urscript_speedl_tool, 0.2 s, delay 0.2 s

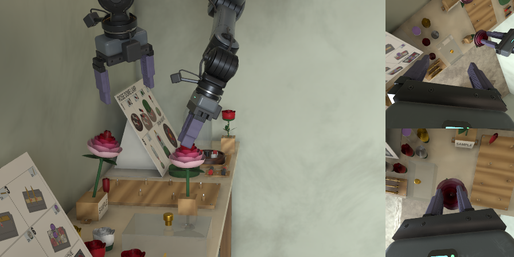R -18 347 1411, -42 90 -8, -19 0 98, 34. L -136 183 1190, 4 95 32, 80 -23 56, 94. Base. Camera 565, 0 22 98, 100 0 0

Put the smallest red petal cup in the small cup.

speedl(in_tool([0.000, 0.000, 0.000, 0.00, 0.00, 0.00]), a=5) # right
rq_move(121) # right
speedl(in_tool([0.000, 0.000, 0.000, 0.00, 0.00, 0.00]), a=5) # left
rq_move(0) # left
set_base([0.000, 0.000, 0.00])
